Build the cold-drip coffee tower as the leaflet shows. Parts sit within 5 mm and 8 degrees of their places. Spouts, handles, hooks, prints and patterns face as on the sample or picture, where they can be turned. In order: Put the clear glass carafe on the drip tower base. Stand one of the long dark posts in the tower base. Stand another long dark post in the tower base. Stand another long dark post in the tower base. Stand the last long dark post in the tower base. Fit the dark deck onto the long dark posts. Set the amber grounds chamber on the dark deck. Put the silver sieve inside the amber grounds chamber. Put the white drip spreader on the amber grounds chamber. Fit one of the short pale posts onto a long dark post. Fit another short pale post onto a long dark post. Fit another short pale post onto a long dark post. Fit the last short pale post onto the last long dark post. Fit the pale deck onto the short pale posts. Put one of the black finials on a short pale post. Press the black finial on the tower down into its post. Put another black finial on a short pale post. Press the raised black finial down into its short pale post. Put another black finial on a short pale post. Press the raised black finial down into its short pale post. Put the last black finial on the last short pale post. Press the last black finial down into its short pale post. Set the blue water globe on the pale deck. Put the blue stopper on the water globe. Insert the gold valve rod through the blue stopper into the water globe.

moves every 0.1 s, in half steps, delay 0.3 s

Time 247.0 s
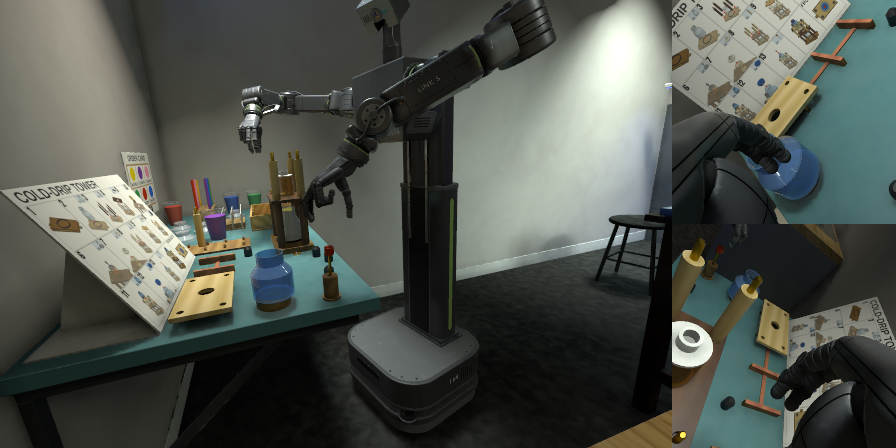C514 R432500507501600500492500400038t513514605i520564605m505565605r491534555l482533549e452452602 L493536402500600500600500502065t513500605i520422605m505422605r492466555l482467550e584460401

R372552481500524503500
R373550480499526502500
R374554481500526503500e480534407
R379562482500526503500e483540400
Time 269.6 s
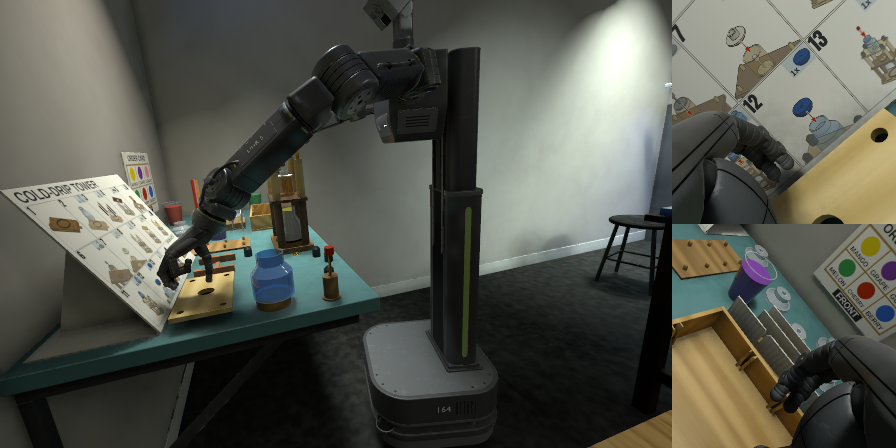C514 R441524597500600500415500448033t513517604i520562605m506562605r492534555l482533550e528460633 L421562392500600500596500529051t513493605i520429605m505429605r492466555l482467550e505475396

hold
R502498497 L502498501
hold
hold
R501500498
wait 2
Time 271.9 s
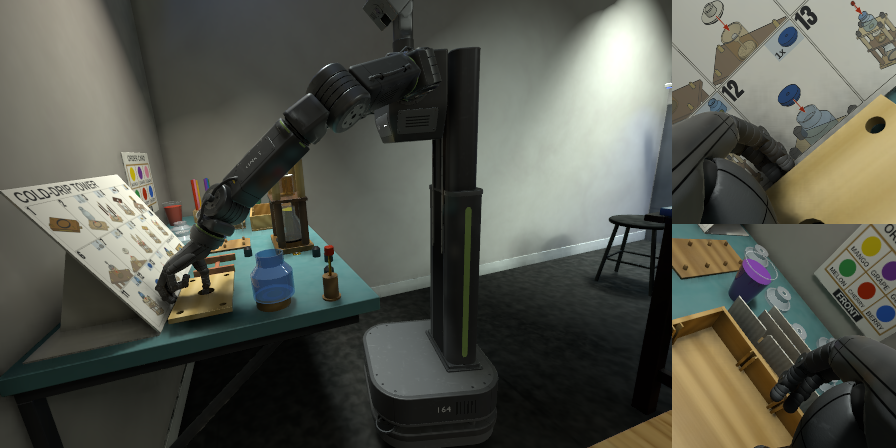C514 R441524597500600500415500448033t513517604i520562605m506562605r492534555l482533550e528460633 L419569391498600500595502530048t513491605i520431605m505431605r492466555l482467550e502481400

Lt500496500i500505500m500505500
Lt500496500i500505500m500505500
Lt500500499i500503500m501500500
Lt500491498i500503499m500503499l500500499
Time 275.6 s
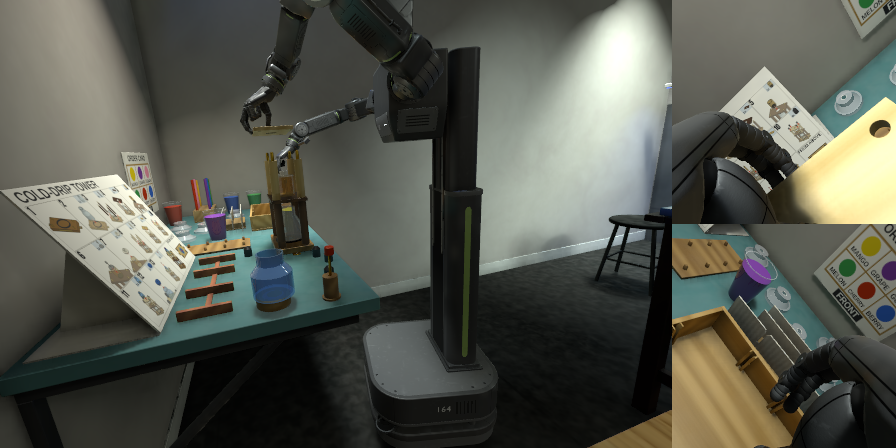C514 R441524597500600499415500448033t513517604i520562605m506562605r492534555l482533550e528459633 L444486484499600499596501529031t513484604i520440605m506440605r491465547l482465543e498418424

L507530500
hold
hold
hold
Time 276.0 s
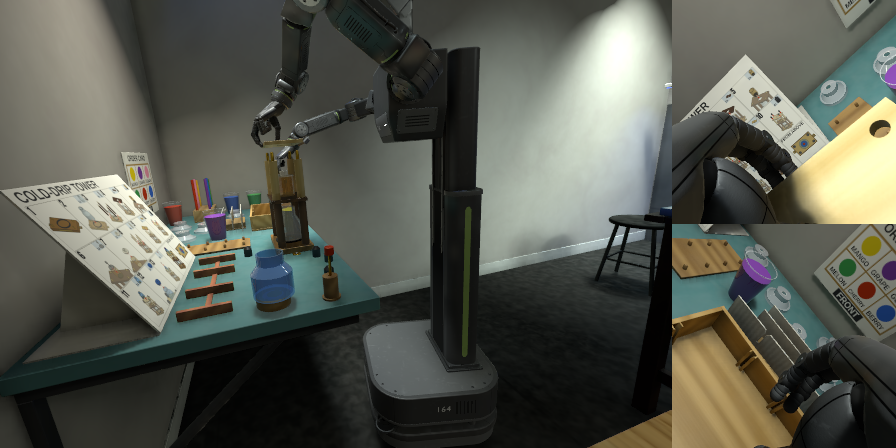C514 R440524597500600500415500448033t513517604i520562605m506562605r492534555l482533550e528459633 L448496488500600500596500529031t513484604i520440605m506440605r491465547l482465543e495417430

hold
hold
hold
L502498497
hold
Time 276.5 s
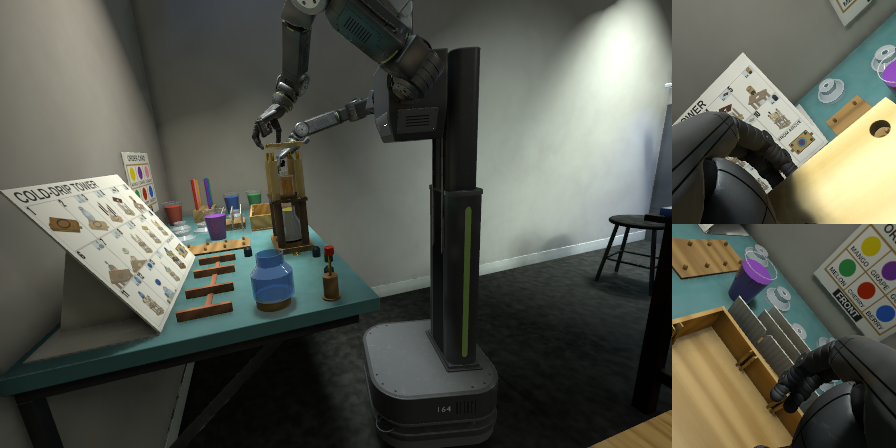C514 R441524597500600499415500448033t513517604i520562605m506562605r492534555l482533550e528459633 L448497488500600500596500529031t513484604i520440605m506440605r491465547l482465543e494418431

hold
L499504494500498503500
L498510493502496504500
L499514494502496504500t503477494i498512497r500499500
L501514496
L502516497502498501500
L502514497
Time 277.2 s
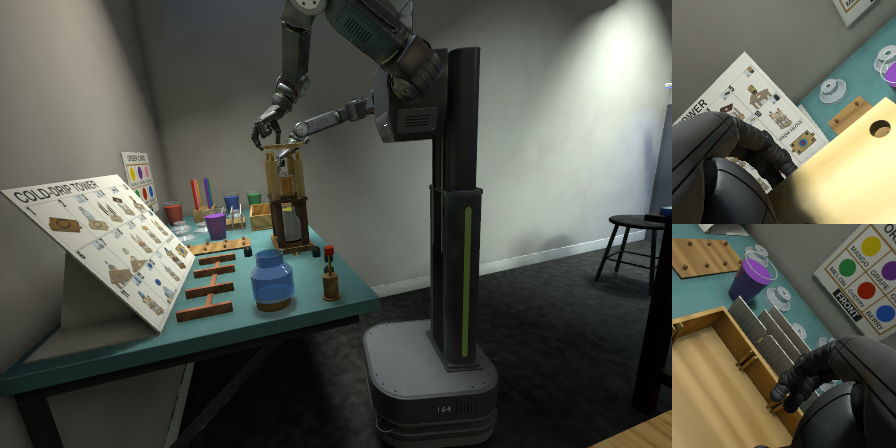C514 R441524597500600499415500448033t513517604i520562605m506562605r492534555l482533550e528459633 L448497487499600500595501530031t513484604i520440605m506440605r491465547l482465543e494419431

L502510497
hold
hold
hold
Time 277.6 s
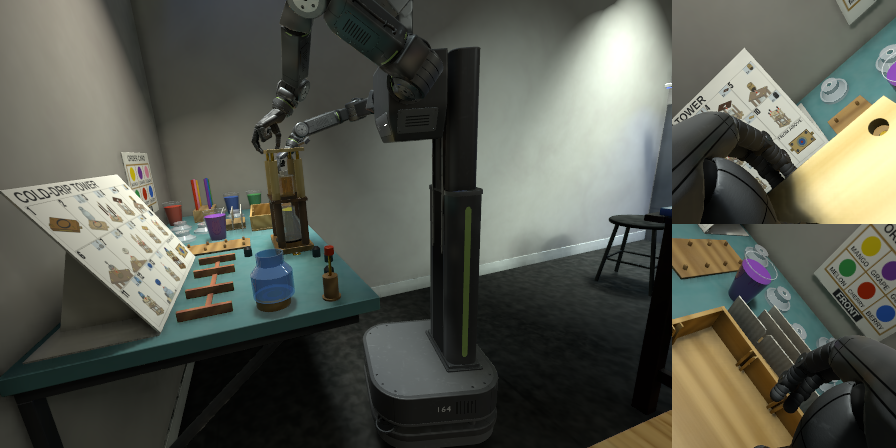C514 R441524597500600499415500448033t513517604i520562605m506562605r492534555l482533550e528459633 L448500487498600501595501531031t514484604i519440605m506440605r492464547l482465542e493420431

L503498500500502500500
L503498500500504500500
L503500500498504499500
L503500500494502498500
L503502500492502497500
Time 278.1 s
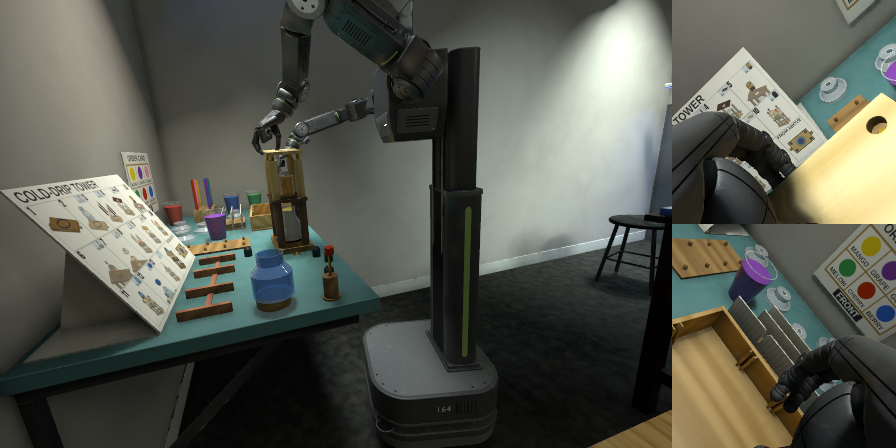C514 R441524597500600499415500448033t513517604i520562605m506562605r492534555l482533550e528459633 L448501487498600501595501531031t514484604i519440605m506440605r492464547l482465542e493420431

L502502501492500497500
hold
L503500500
hold
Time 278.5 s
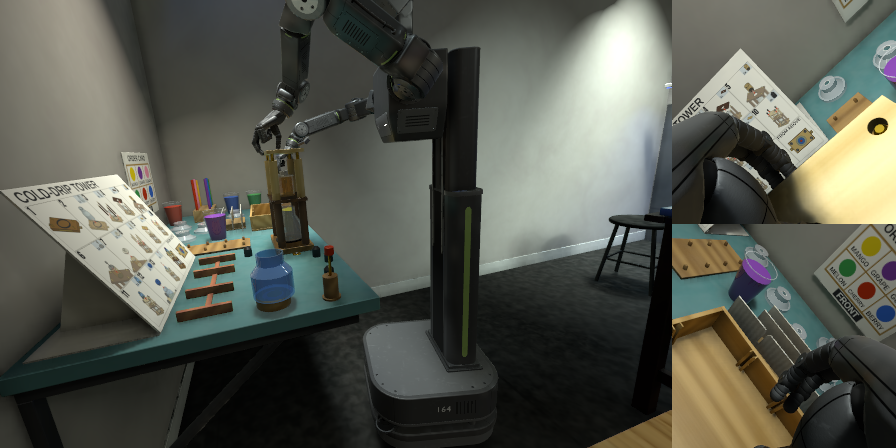C514 R441524597500600500415500448033t513517604i520562605m506562605r492534555l482533550e528459633 L448501487499600498596501529031t514484604i519440605m506440605r492464547l482465542e493420432

hold
Lt501477494i499511497m499510497
hold
L502502497504502501500
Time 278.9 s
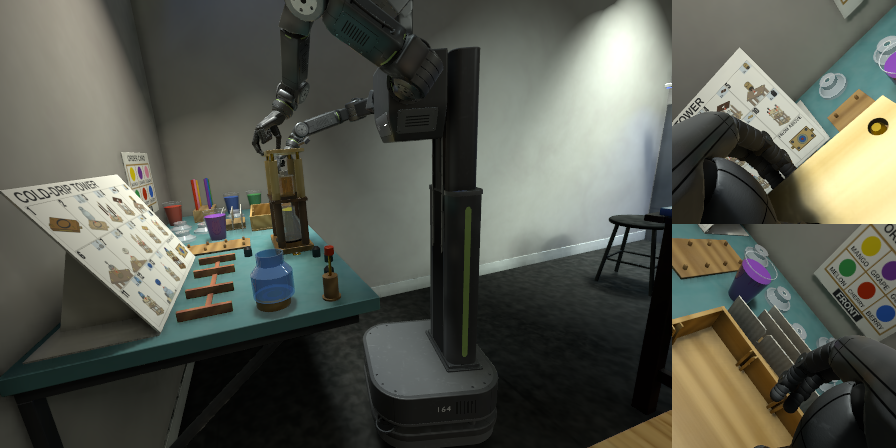C514 R441524597500600500415500448033t513517604i520562605m506562605r492534555l482533550e528459633 L448501488500600496596501529031t514484604i519440605m506440605r492464547l482465542e492420433

L502506497506502502500
L502512494507502500500
L501516496504502501500
L501518496
L501518498
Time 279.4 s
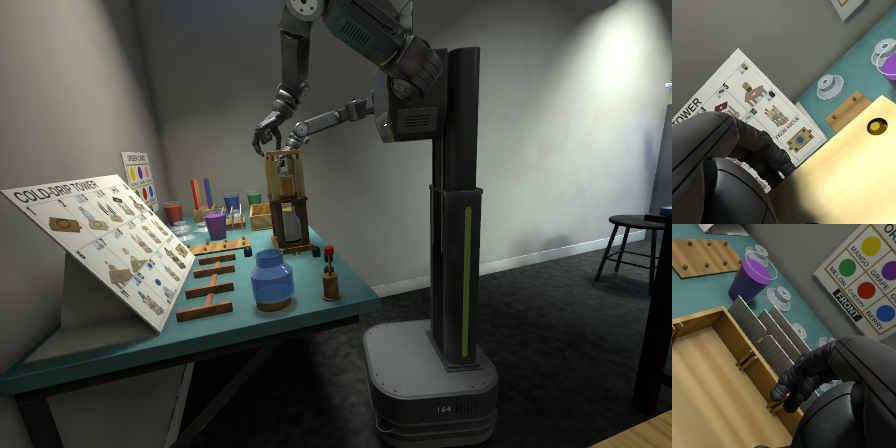C514 R441524597500600499415500448033t513517604i520562605m506562605r492534555l482533550e528459633 L448502488500600498596501528031t513484604i519440605m505440605r492464547l482465542e492421432

L501512498
hold
L502502497
hold
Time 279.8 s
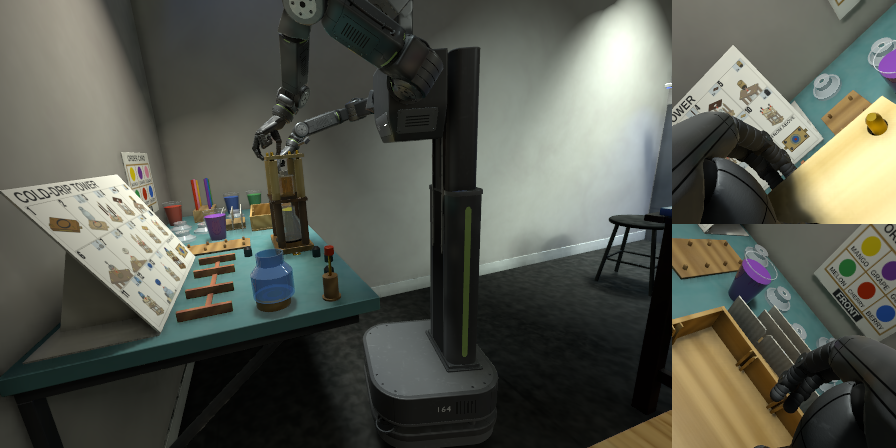C514 R441524597500600499415500448033t513517604i520562605m506562605r492534555l482533550e528459633 L448505487500600500596501528031t513484604i519440605m505440605r492464547l482465542e491423431

Lt500477494
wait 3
Lt500488498i500506499m500505499
Lt501500500i500501500m500501500
Lt500501500i500499500m500499500
Lt500501500i500498500m500498500
Lt500501500i500498500m500497500
Lt500502500i500497500m500497500
Lt499507500i500492500m500492500r500500501l500501503
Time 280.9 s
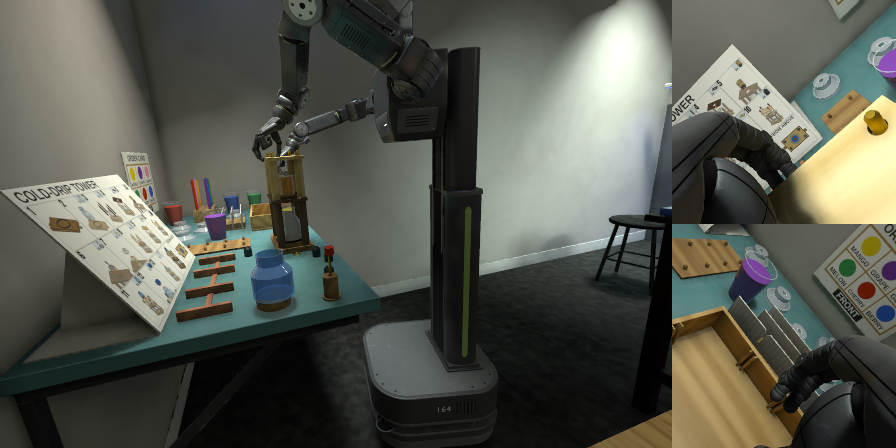C514 R441524597500600500415500448033t513517604i520562605m506562605r492534555l482533550e528459633 L448505487499600500596501528035t513487605i520439605m505439605r492464547l482465542e491423431

L501500498502500501500t499506500i500492500m500492500r500502505
Lr500501504l501502505
Lt500501500i500497500l500501502
Lr500500502l500500501
Ll500500501
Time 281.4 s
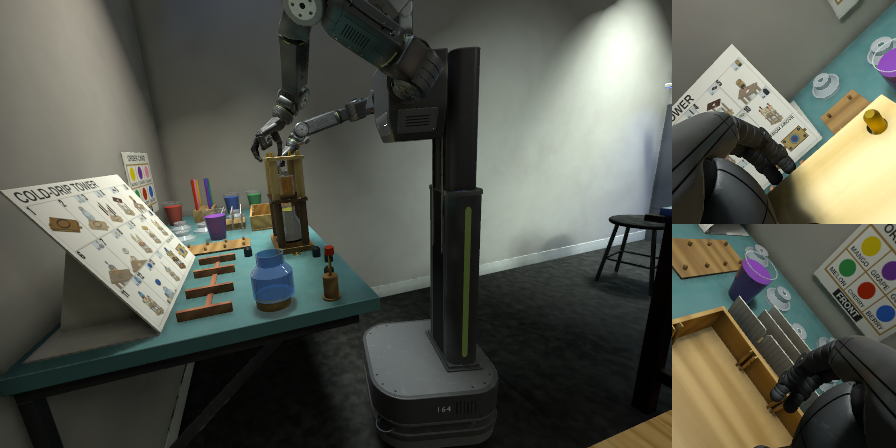C514 R441524597500600499415500448033t513517604i520562605m506562605r492534555l482533550e528459633 L448506487499600500596501528047t513492605i520432605m505432605r492465549l481466544e491423431

L502490497r500500502e505490504
L502472497r500500502
L498454493500504500500l500500501
L488442486500510500500r500500502l500500501
L483448480500520500500l500500501
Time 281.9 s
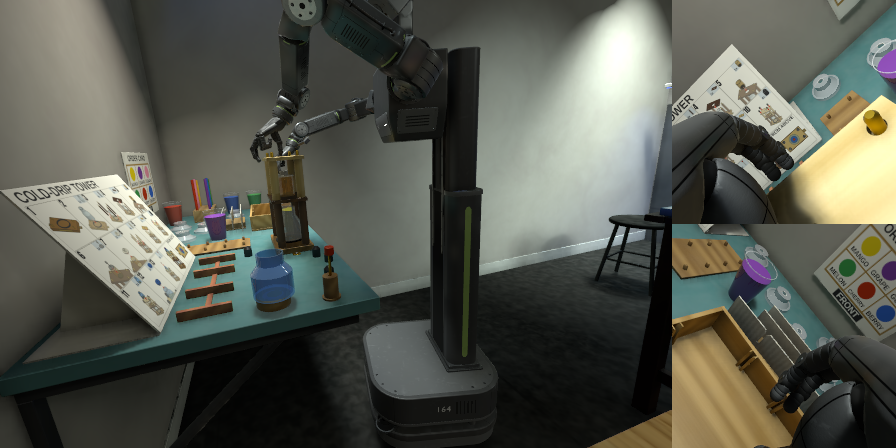C514 R441524597500600499415500448033t513517604i520562605m506562605r492534555l482533550e528459633 L447505487499600500596501528051t513493605i520429605m505429605r492466553l482467548e492422431

L481464478500532500500l501500501
L484482481500540500500r500501501l501500501
L486492482500546500500
L486496482500548500500l500500501e512532444
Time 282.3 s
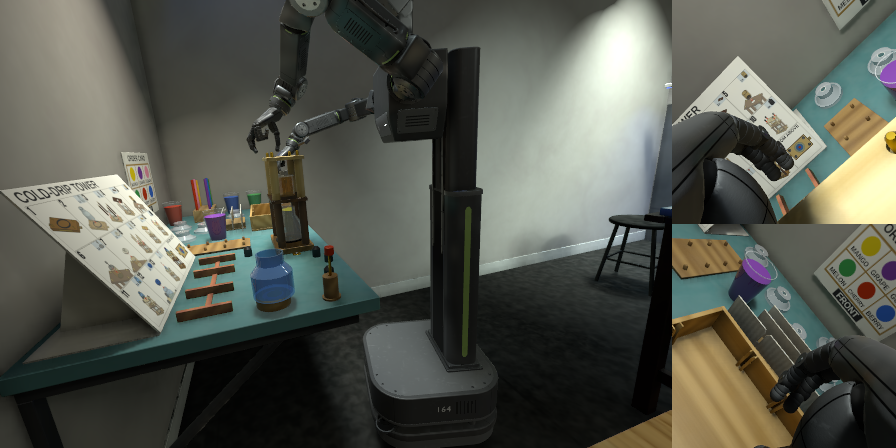C514 R441524597500600499415499448033t513517604i520562605m506562605r492534555l482533550e528459633 L446498486499600500597501523051t513493605i520429605m505429605r492466555l482467549e495420428

L484500481502550501500e510540443
L483504480502550501500
L480508477502548501500
L480510477500548500500
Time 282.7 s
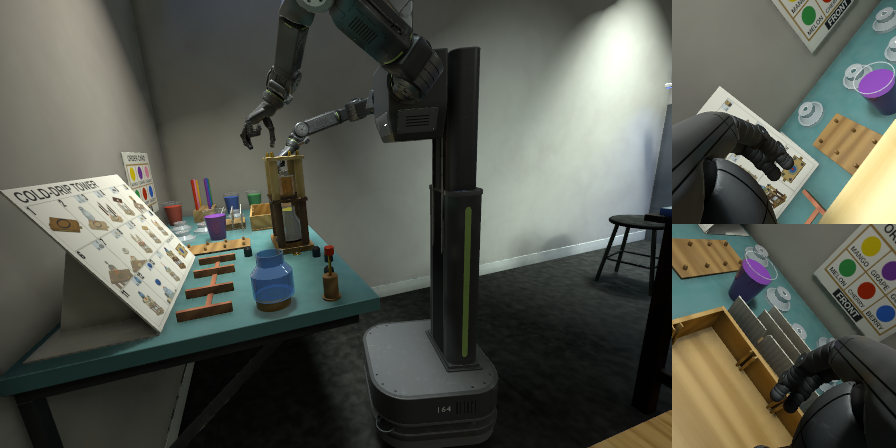C514 R441524597500600499415500448033t513517604i520562605m506562605r492534555l482533550e528459633 L443496483500600500600500500051t513493605i520429605m505429605r492466556l482467550e497422420

L480510477500548500500
L480512477500548500500e504544465
L480514477502548501500e501552466
L478514476502550501500e500550470
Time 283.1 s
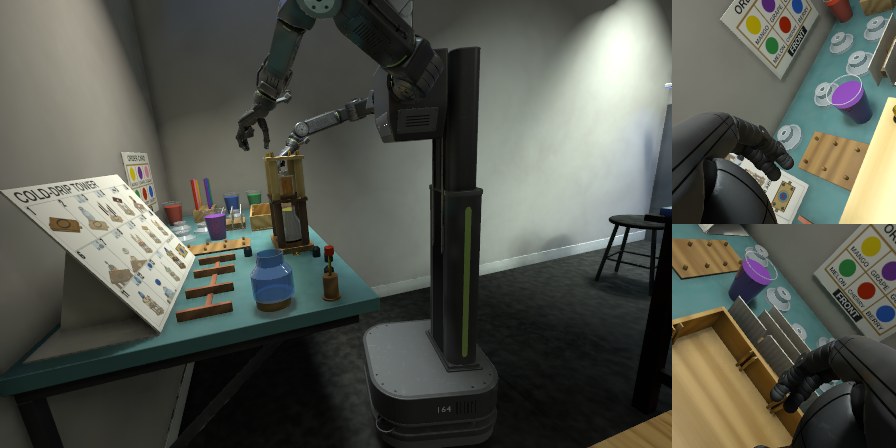C514 R441524597500600499415500448033t513517604i520562605m506562605r492534555l482533550e528459633 L439497480500600500595500469051t513493605i520429605m505429605r492467556l482467550e499429410

L480514477500550503500
L480514477500550503500
L483516480500548503500
L484518481500548500500
